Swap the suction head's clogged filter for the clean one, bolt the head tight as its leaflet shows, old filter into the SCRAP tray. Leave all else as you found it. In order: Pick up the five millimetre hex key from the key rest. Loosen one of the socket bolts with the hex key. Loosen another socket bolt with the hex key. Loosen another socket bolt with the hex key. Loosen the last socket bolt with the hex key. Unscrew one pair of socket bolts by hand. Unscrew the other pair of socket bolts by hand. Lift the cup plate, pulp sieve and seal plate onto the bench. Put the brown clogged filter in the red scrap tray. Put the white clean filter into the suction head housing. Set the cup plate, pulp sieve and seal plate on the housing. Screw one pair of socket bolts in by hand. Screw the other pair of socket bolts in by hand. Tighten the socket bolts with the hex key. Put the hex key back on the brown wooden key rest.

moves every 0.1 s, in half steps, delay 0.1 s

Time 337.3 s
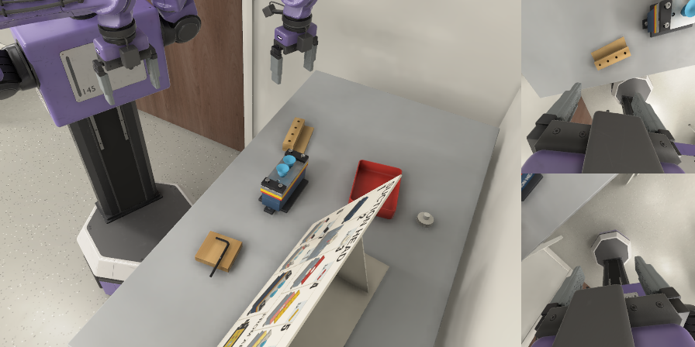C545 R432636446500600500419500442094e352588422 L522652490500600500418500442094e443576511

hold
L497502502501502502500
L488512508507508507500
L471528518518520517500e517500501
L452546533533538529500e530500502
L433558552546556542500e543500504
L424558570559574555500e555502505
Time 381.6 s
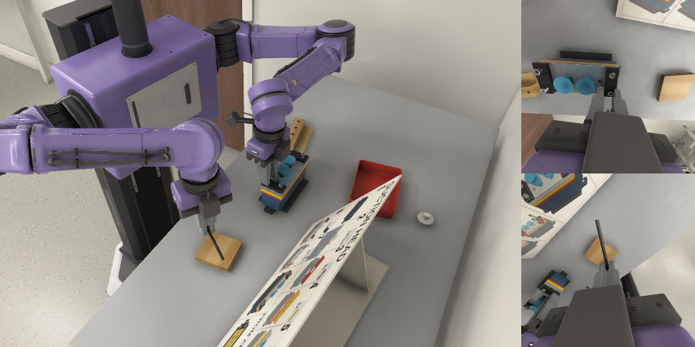C545 R475665377500600500411500455004e395598360 L507678422499600499439499421017e548631496

L561502457
R505500502 L514502463
L471502489
L440500515e493486486
L418498537e497490499
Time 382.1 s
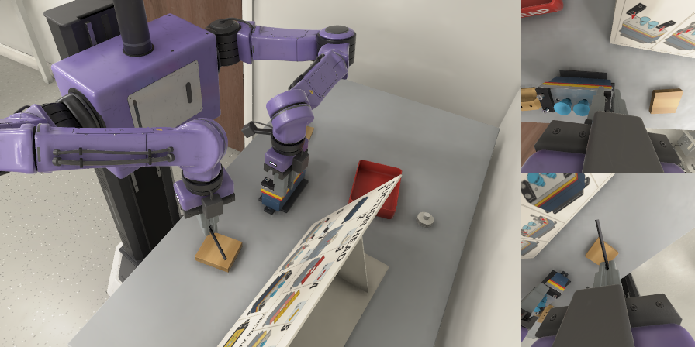C545 R477666377499600500411500455004e395597360 L514678415500600500440500420017e547633492

L412498546
R493498498 L437498545
L483498538
L527500512
L560500485e505516515
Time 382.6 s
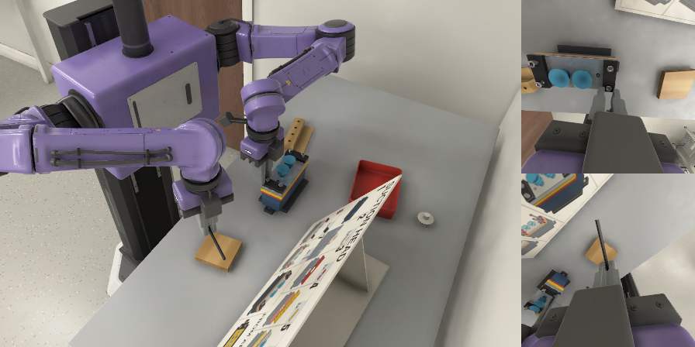C545 R476665377500600500411500455004e395598360 L503678424501600499440500420014e548630494

R504500501 L582500463e503518501
L590502455e501520491
L561502457
L515502465
L473502488
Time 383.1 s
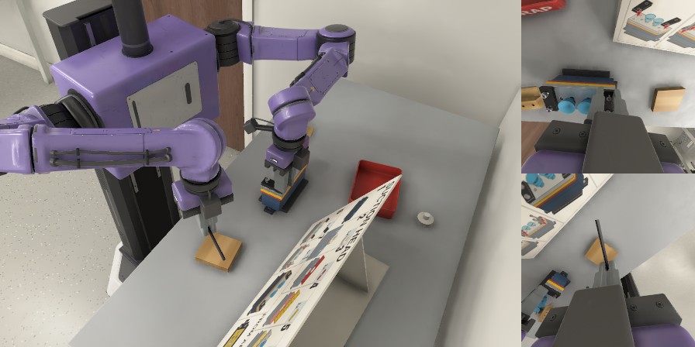C545 R476665377500600500411500455004e395598360 L516678416499600499439499420015e548633494

L440500515e493486487
L420498537e497488499
L412498546e499490504
R493498498 L439498543e503494514
L483500538e506498530
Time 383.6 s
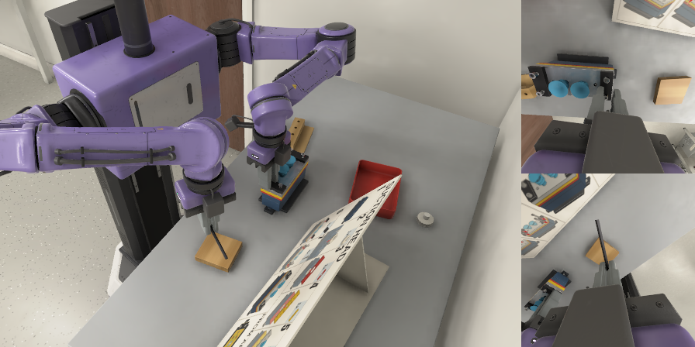C545 R477665378499600500411500455004e395598360 L505678421501600500440500420017e547631492

L527500512e507510527
L559500486e506516517
R504500501 L580500463e503516501
L590500455e500512494
L566502464e497506486
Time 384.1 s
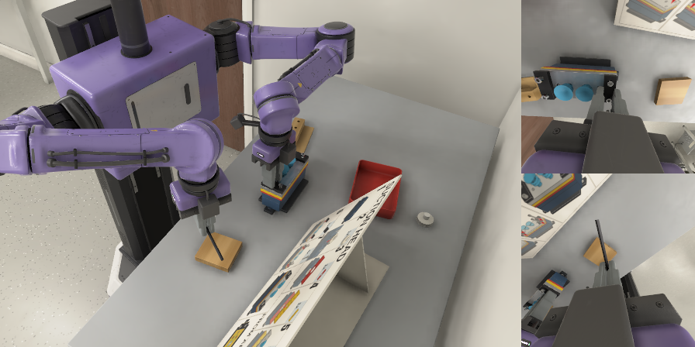C545 R475665377500600500411500455004e395598360 L510678420499600499439499421016e548632495

L527502474e495500479
L504500488e497500484
L496500495e496496489
Le498496494
hold
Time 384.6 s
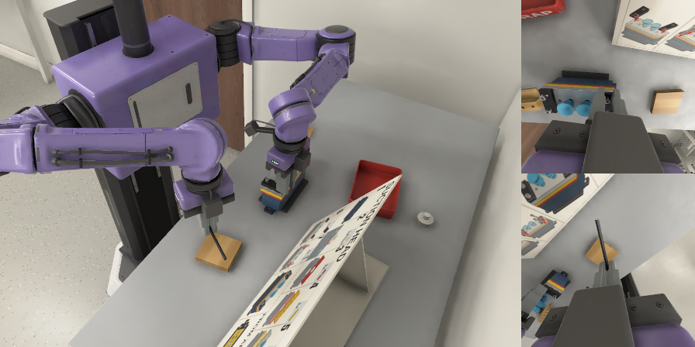C545 R476666377500600500411500455004e395598360 L516678416500600500440499420014e548633493

hold
R498500501
L497500497
L494500489
L479500495
L458500513e498496494
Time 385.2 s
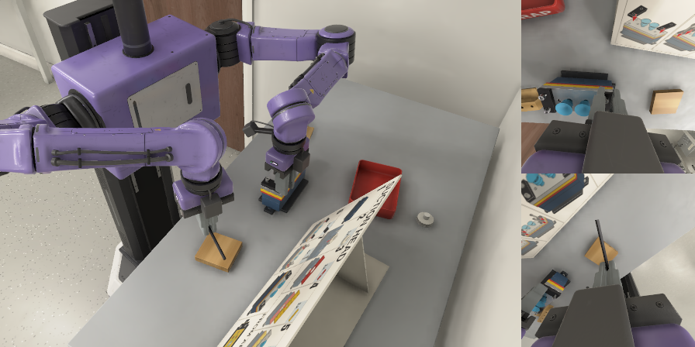C545 R476665377500600500411500455004e395598360 L515678415500600499440500420014e547632492

L432500530e501496502
L411498542e499490503
L420498545e501492510
L460498544
L505498526
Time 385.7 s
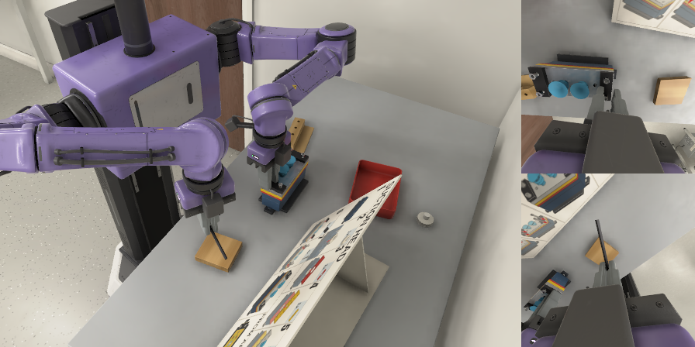C545 R477666378499600500411499455004e395598360 L506678420501600499440500420017e547630492

L545500497
L571502473e503514508
L589502458e501516497
R504500501 L572502458e498516484
L535500460
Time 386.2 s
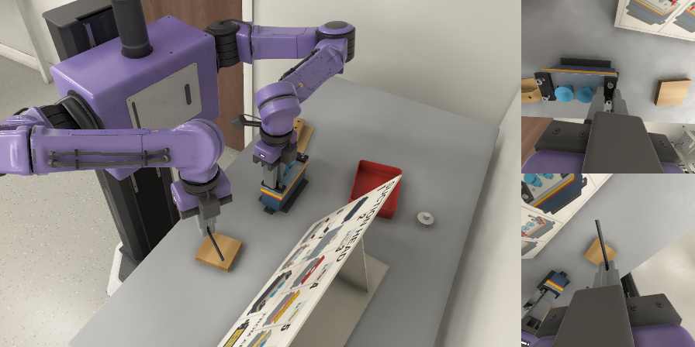C545 R475666377500600501411500455004e395598360 L511678419499600499439499420015e548632495

L491500475
L455500503
L429498527e496486495
L412498544e498488501
L426498543
